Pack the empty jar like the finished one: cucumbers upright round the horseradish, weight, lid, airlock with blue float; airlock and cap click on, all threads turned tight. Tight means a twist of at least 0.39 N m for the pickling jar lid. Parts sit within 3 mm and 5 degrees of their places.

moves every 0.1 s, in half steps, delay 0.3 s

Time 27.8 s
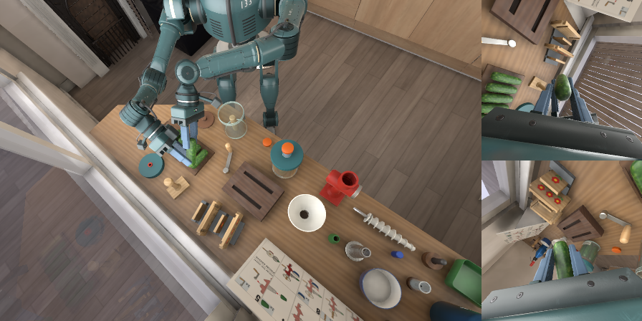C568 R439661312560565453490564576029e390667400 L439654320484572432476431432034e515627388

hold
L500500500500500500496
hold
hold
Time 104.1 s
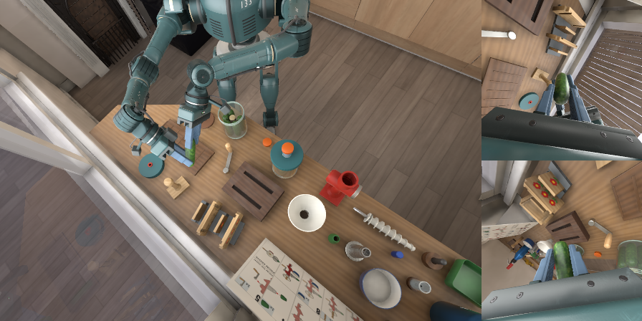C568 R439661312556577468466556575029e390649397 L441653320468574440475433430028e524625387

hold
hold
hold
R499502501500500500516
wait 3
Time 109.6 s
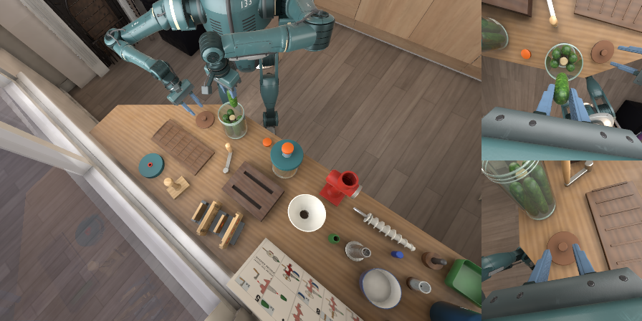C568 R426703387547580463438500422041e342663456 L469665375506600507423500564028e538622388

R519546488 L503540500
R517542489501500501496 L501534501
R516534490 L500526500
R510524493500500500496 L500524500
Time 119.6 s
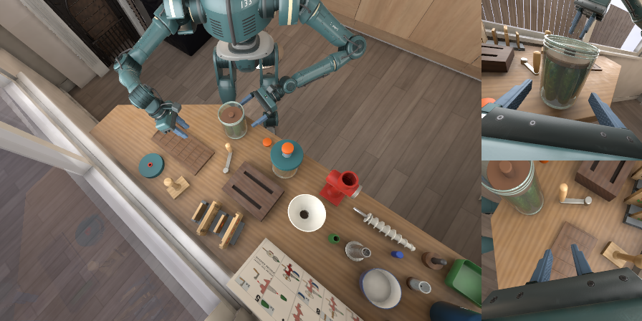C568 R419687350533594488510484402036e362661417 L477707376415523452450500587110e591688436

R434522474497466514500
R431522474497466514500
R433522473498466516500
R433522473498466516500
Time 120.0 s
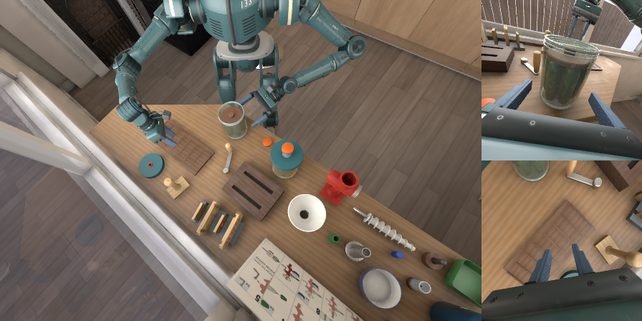C568 R405691344525597495536486408039e364659414 L477707377415523452450500587110e591688436

R433522473498466516500
R433522473498466516500
R434520472498464516500
R433520473498464516500
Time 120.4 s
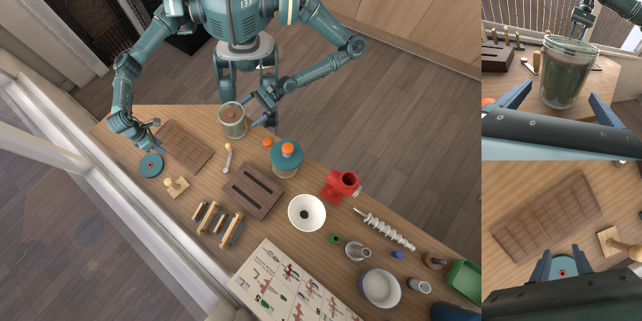C568 R390696338515599499559490420039e367657411 L477707376415523452450500587110e591688436

R437518475498468513500
R448516478498474510500
R466510485497482508500
R485504493
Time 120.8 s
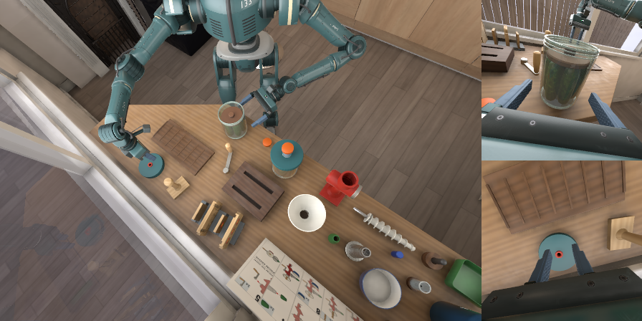C568 R376701332505600501578497438039e372654406 L477707376415523452450500587110e591688436

R496502498500498503500
hold
R500500500
hold
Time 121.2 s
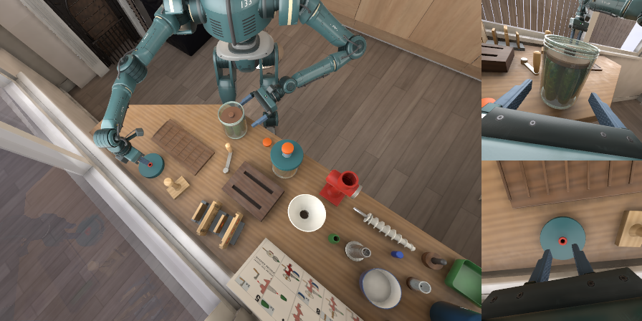C568 R370702329500600500584500446039e375653404 L477707377415523452450500587110e591688436

hold
hold
R501522499
R503542497499500499500
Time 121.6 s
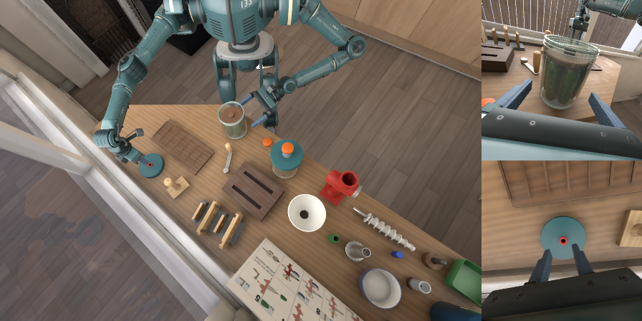C568 R370703329500600500584500446039e375653404 L477707377415523452450500587110e591688436

R504552499
R504548499500500500496
R504538499500500500500
R501528499500500500496
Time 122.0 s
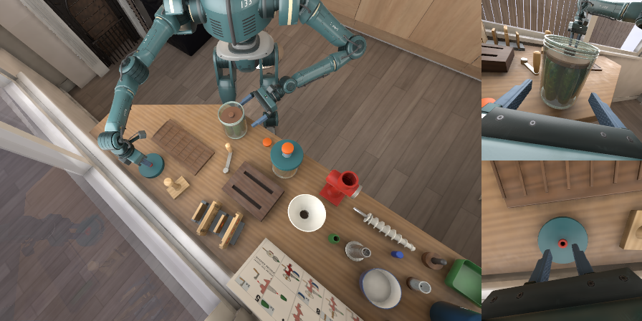C568 R371710329500600500584500446039e376656404 L477707376415523452450500587110e591688436

R500516500
hold
R500502500500500500496
hold
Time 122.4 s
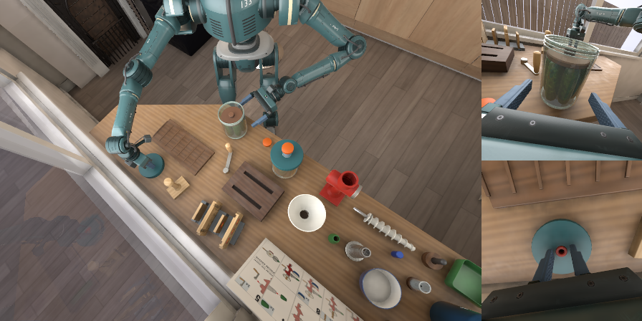C568 R371716328500600500584500446031e377659404 L477707377415523452450500587110e591688436

R499502501500500500496
hold
R499502499500500500496
hold
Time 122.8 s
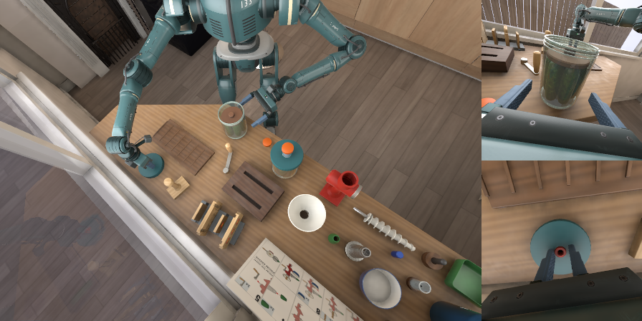C568 R371716328500600500584499447023e377659404 L477707377415523452450500587110e591688436

R500502500500500500496
hold
hold
hold
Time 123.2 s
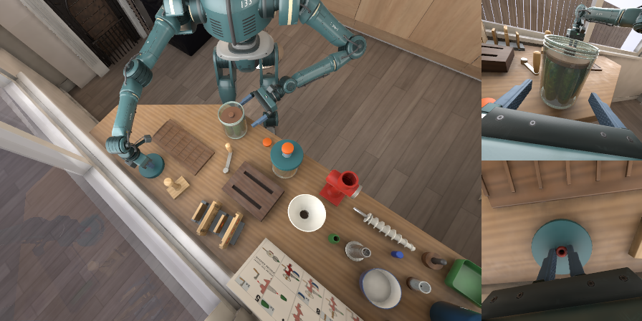C568 R371716328501600499585499447021e377659404 L477707377415523452450500587110e591688436

R501482501 L487508493
R504462502501498499500 L473516487501502501500e475528488
R518448505500490500500 L468518484e468536489
R537444512500480500500 L471516484
R552442520500472500500 L473510487
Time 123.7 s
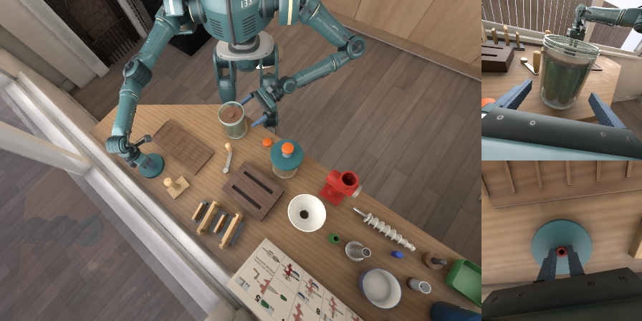C568 R371713329500600499585499447021e376657404 L475708376415523452451500587110e588690434

R563442523501466499500 L478504488
R569448526501464499500 L480500488e478520494
R569452526501464499500 L483500491e479520498
R569458526501464499500 L490500496e487512498
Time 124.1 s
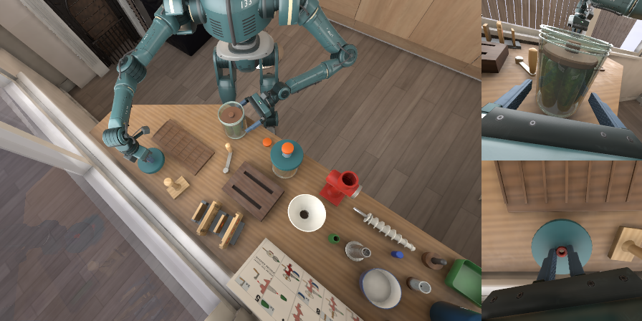C568 R380701332500600499592500461021e371654407 L469711372415523453451499587110e582695431

R567462524501464499500 L497500497500500500496e496502498
R567470524500464500500
R569474526500464500500e503484497 L500500500500500500496
R569480526501464499500e506480494
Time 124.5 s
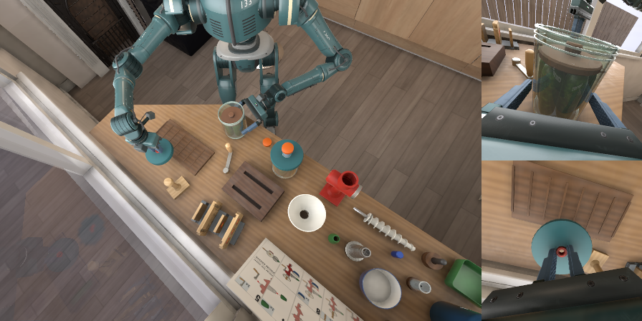C568 R394692338500600500599500487021e370652408 L466711371415523453451499587110e580698431

R567482524501464499500e509476492
R567482524500464497500e509476492
R569482526500462497500
R567482527500462500500
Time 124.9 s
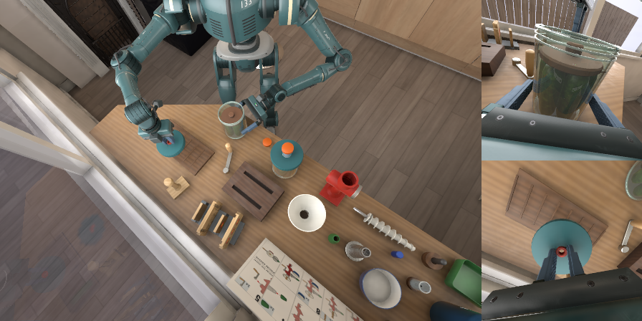C568 R409687344500600500599500514021e371648407 L466711371415523453451499587107e580698431

R569482526500464500500e520482486 Le500500500
R567478524500464500500e521472488
R566480526500464500500e526476486
R566480526501464499500 Le500500500
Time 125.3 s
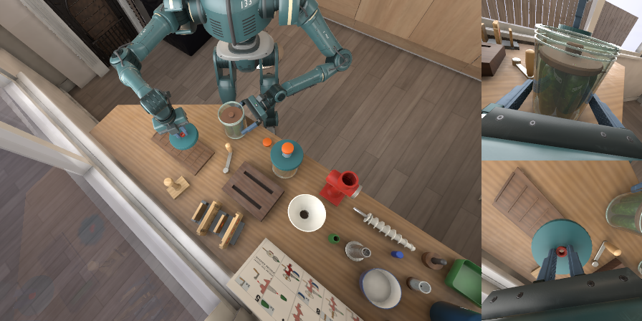C568 R423683350500600500591500541021e374645405 L466711371415523453451499587107e580698431

R566480526501466499500
R556480521499470499500
R541488516499478499500
R522492509500488500500
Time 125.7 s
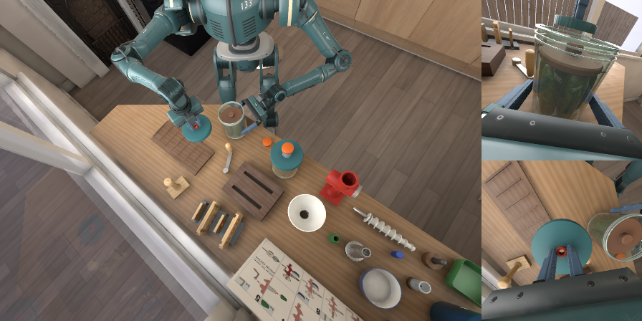C568 R437678355500600500577500564021e380640401 L466711371415523453451499587107e580698431

hold
hold
R499500499
hold
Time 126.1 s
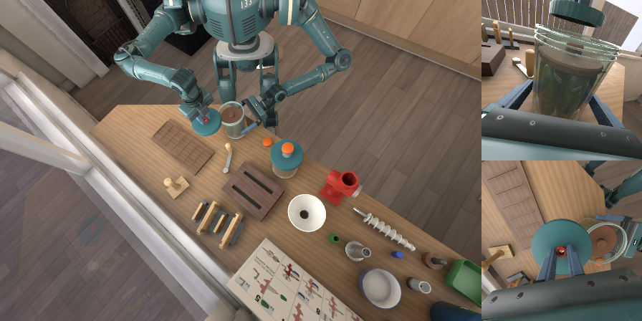C568 R445676359500600500567500574021e383639400 L466711371415523453451499587107e580698431

hold
hold
R517500509501500499490 L500500500499500501490
R536502521
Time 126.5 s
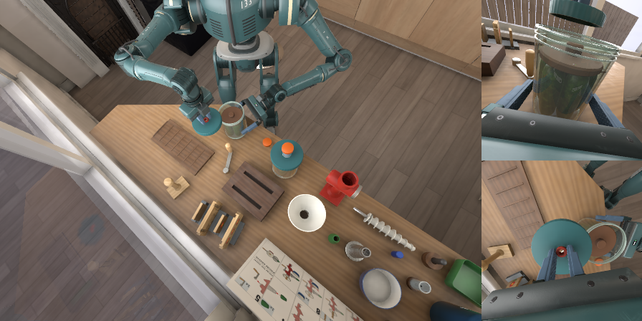C568 R444676358500600500568500574021e383639400 L466711371415523453451499587107e580698431

R556504530
R567504535
R570504538
R566506537
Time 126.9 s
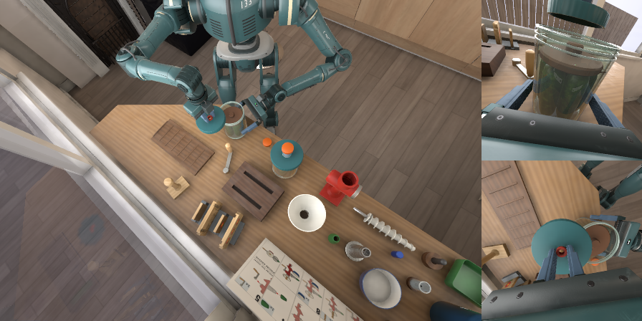C568 R451677362500600500567500574021e387639398 L466711371415522453451499587106e580698431

R547510527
R528514515
R513514507
R503512503
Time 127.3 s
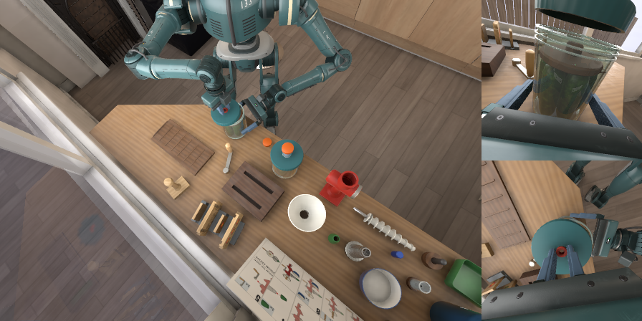C568 R464678370500600500567500574021e394639396 L466711371415522453451499587106e579698431

R500510500
R499512499
R499514499
R499516499
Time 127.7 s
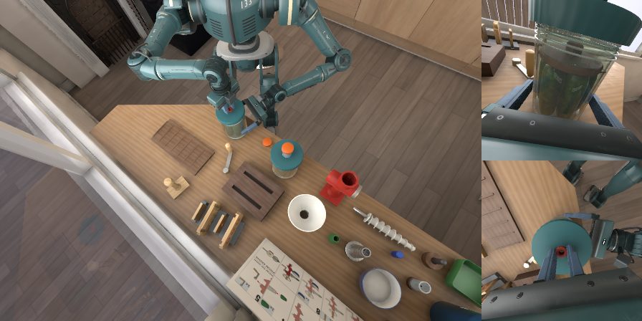C568 R466681371500600500567499574021e395641395 L466711371415522453451499587106e580698431

hold
hold
R500504497
hold
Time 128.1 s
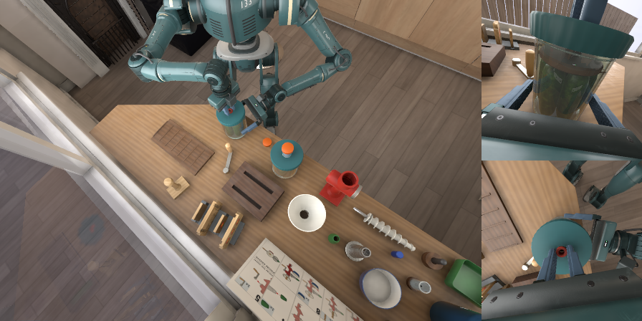C568 R466683371500600500567500574021e395642395 L466711371415522453451499587106e579698431

R500504497499502499500
R499504496501516499500
R499504496501536499500
R499504499500556500500
R499504499500572500500
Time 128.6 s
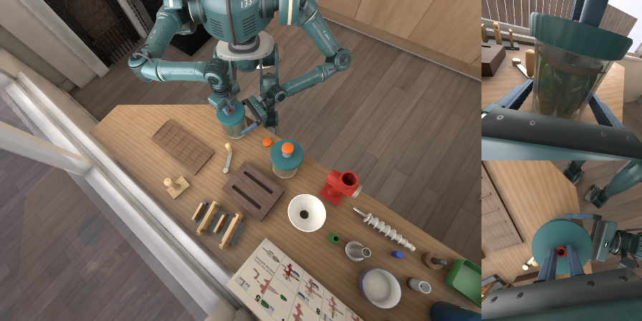C568 R466683371500600500570500571021e395642395 L466711371415522453451499587106e580698431

R497504497500580500500
R497504497500582500500
R497504497501582501500
R499504499501582501500
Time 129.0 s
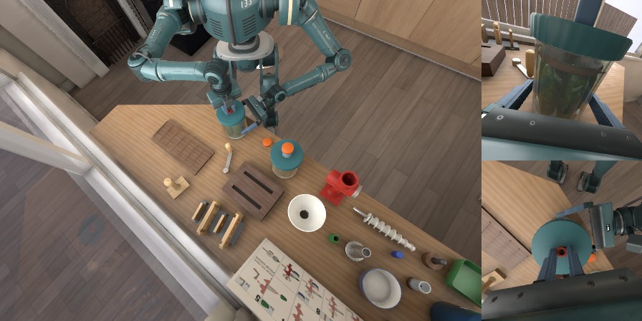C568 R466684371500600499595500531021e395642395 L466711371415522453451499587106e579698431

R499504499501582501500
R499504499501582501500
R499504499501580501500
R499504499501580501500
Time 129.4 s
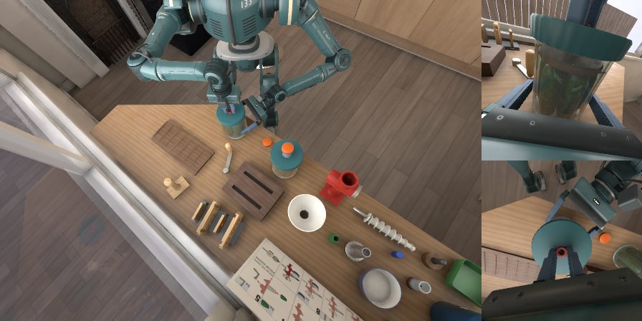C568 R466684371501600499596499472021e395641395 L466711371415522453451499587106e580698431

R499504499501582501500
R499504499501582501500
R499504499501582501500
R500504500503582503500
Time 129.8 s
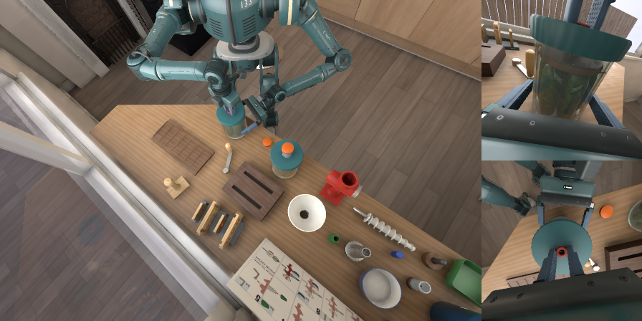C568 R466684371501600499565499424021e394641396 L466711371415522453451499587106e580698431

R500504500503582503500
R500504500501582501500
R500504500503582500500
R500504500503580500500
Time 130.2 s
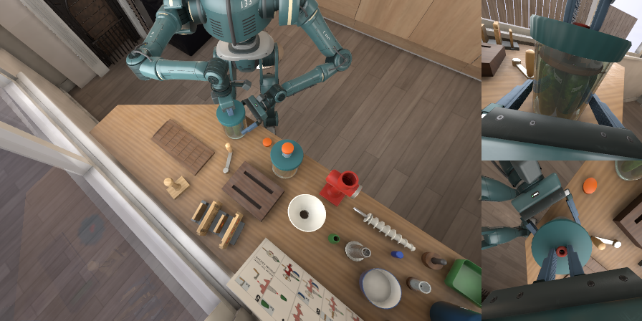C568 R466684371500600499511499401021e395640396 L466711371415522453451499587106e580698431

R501504499503580500500
R501504499503582500500
R501504499503582500500
R501502499503582500500
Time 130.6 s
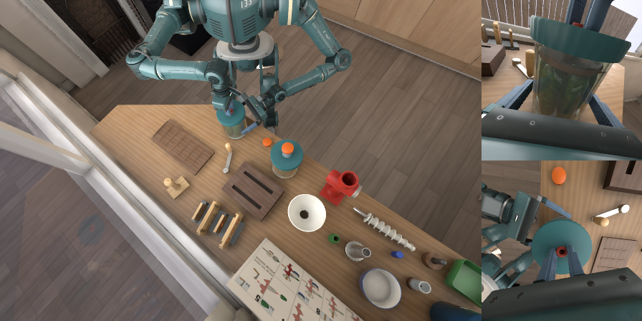C568 R466684371500600499454499411021e395639396 L466711371415522453451499587106e580698431

R501502499501580501500
R501502499500580500500
R503502497500582500500
R503502497501582501500
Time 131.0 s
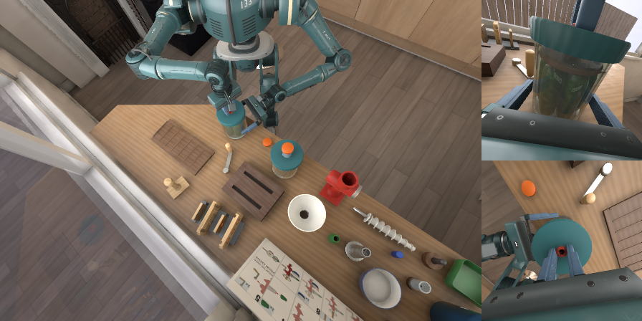C568 R466684371499600500413499452021e395638396 L466711371415522453451499587106e580698431

R503502497501580501500
R500502497500580500500
R500504497500582500500
R502502496501582501500
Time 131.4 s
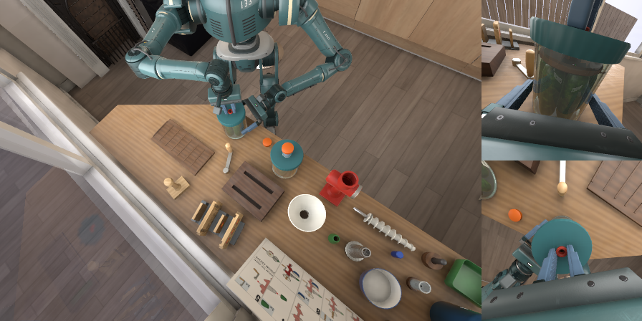C568 R466684371499600500400499508021e395638396 L466711371415522453451499587106e580698431

R502502496501582501500
R502502496501582501500 L499500501499500499500
R500504497500582500500
R500504497501578501500
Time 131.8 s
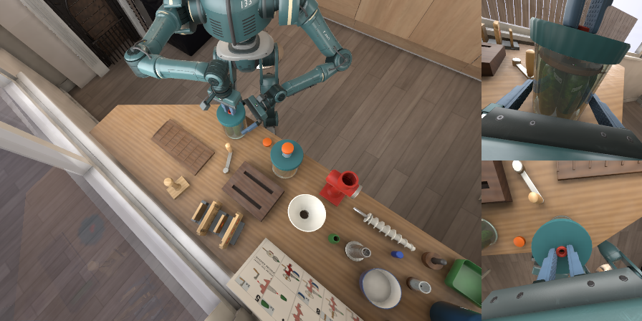C568 R466684371500600501422499562021e395637396 L466711371415522453451499587106e580698431

R500502497501564501500
R500502497501548501510 L499500501499500499500
R500502497501526501509
R500502497501510501500
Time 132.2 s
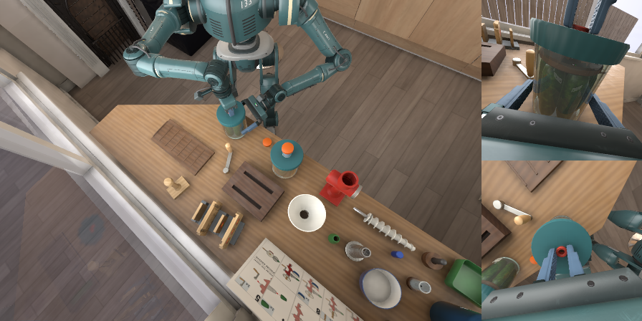C568 R466685371500600500465500594021e394636396 L466711371415522453451499587106e579698431

L500500500
R500502500500498500540
R500500500500480500540
R501496501500460500540
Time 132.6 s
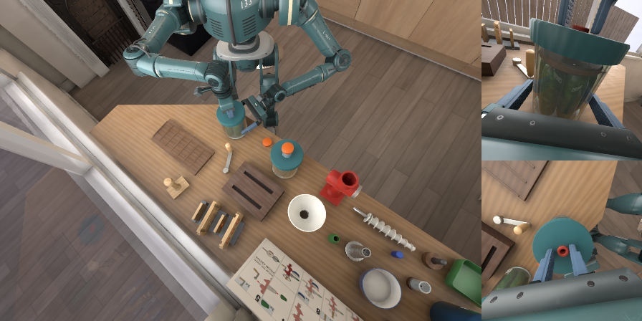C568 R466685370500600501477499597030e395635396 L466711371415522452451499587106e579699431

R507494507500436500540
R511494514499418499540
R511496520500408497540
R508498523500406497535
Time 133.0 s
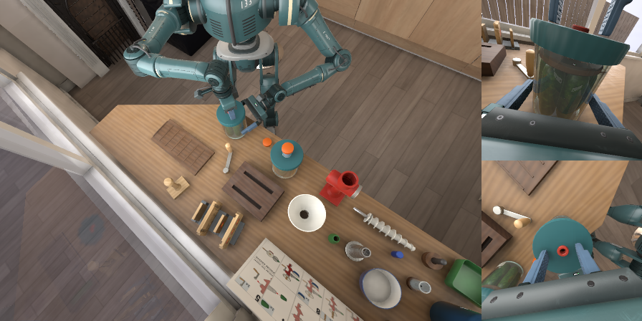C568 R467684371500600501451499587061e395636396 L466711371415522452451499587106e579699431

R499500525500406500500
R491500525500410500500
R488500525499428499500
R488500522499448499505
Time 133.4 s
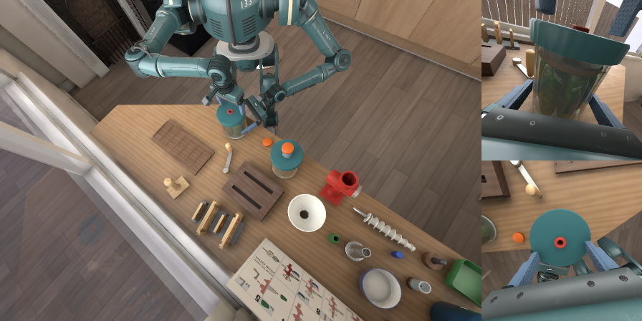C568 R468684376500600501407499536097e395637396 L466711371415522452451499587106e579699431

R493500513500470500500
R498502504
R501510501
R500518500
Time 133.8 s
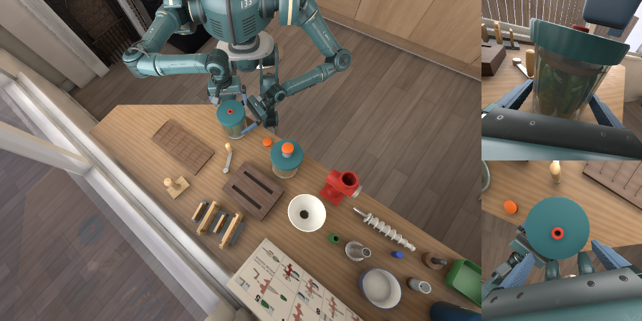C568 R465683380500600500400500496110e392638396 L466711371415522452451499587106e579699431

R499522499
R499524499
R500516492
R500506486
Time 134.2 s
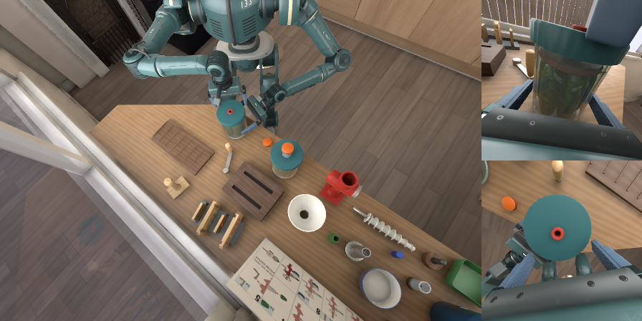C568 R466687380499600500400499496110e392640396 L466711371415522452451499587106e579699431

R500502489
R500500494500500500487
R502500496
hold
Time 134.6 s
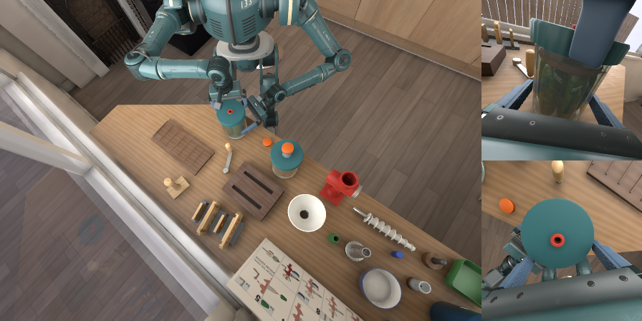C568 R466689378499600500400499496110e392641396 L466711371415522452451499587106e579699431

hold
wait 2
R507502496500524500500
R513502496500546500500
R514502495500556500500
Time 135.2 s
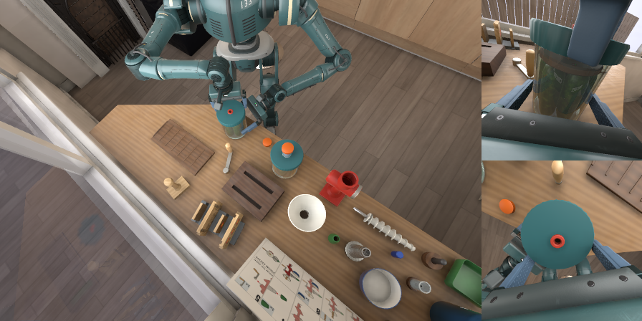C568 R466689378499600501400499496109e393641396 L466711371415522452451499587106e579699431

R513502493500556500500
R513502493500548500500
R510502493500540500500
R507502493500534500500
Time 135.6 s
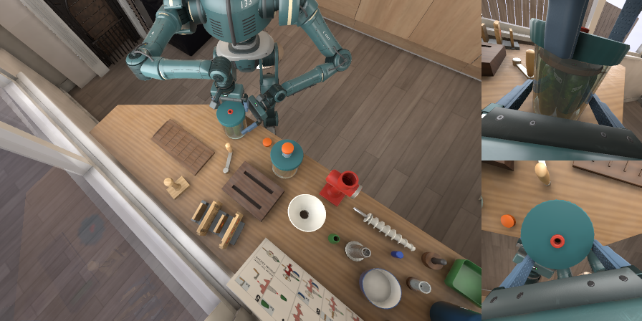C568 R468689378500600501405500532109e395640395 L466711371415522452451499587106e579699431

R507502493501534501500
R507500493501534501500
R506502492501534501500
R506502492501534501500
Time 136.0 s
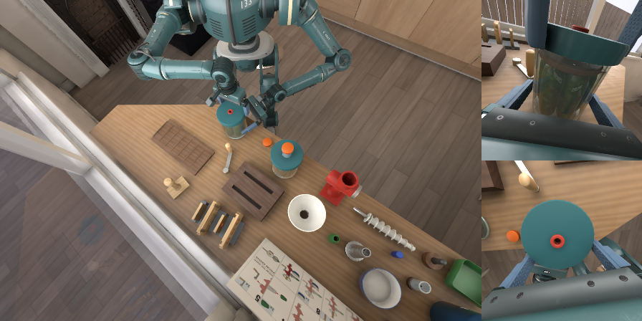C568 R470689377500600501417500556109e396640395 L466711371415522452451499587106e579699431

R506502492501536501500
R504502490501536501500
R504502490501534501500
R502502493501524501500
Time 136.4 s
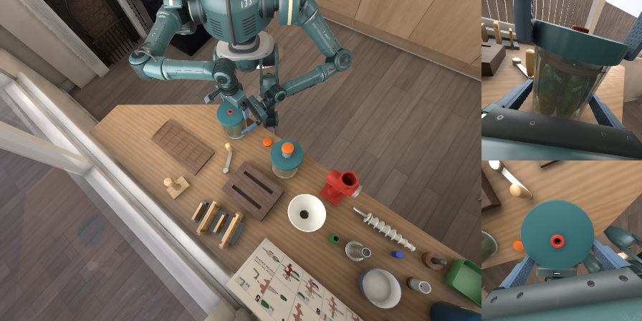C568 R471689376500600500432500573109e398639395 L466711371415522453452499587106e580698431

hold
hold
hold
hold
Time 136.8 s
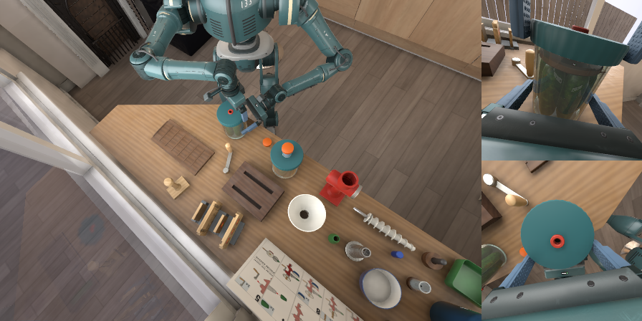C568 R472689375501600500443500582109e398639395 L466711371414522453452499588106e580697430

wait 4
R500500500500500500500 L500500500500500500500
hold
hold
hold
R500500500
hold
hold
